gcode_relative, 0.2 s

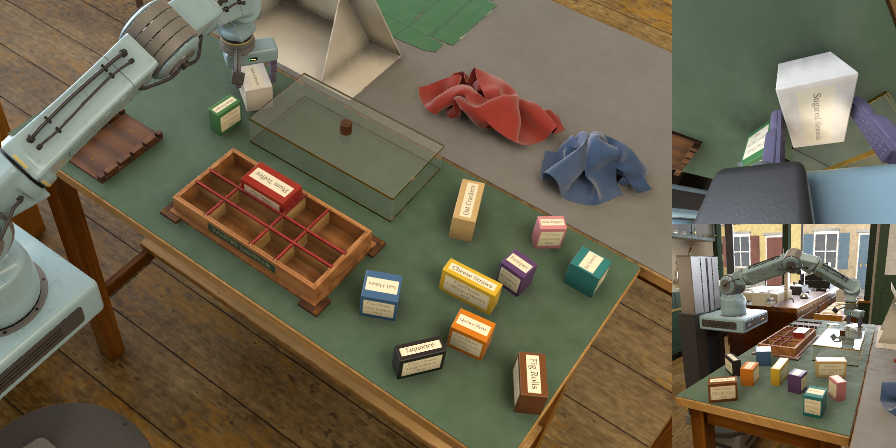R 723 51 53, 0 0 -100, 81 -59 0, 63. Base. Camera -273 -897 1219, 53 37 -76, 60 -80 3

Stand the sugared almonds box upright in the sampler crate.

G91 G1 X1.8 Y-0.9 Z-1.0 A0.0 B0.1 C0.1 S27.9
